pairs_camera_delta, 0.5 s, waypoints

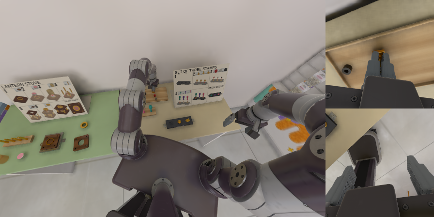R 361 90 532, 0 49 87, 94 29 -16, 94. L -82 -167 959, 0 49 87, 94 29 -17, 6. Base. Camera 782, 0 -50 -87

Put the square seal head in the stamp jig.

R: position x=+0 y=+0 z=+0 | L: position x=+12 y=+5 z=-42 rotation rx=+0.1 ry=-0.5 rz=-0.9 grip=-6 | base forward=+0 left=+0 turn_left=+0.0
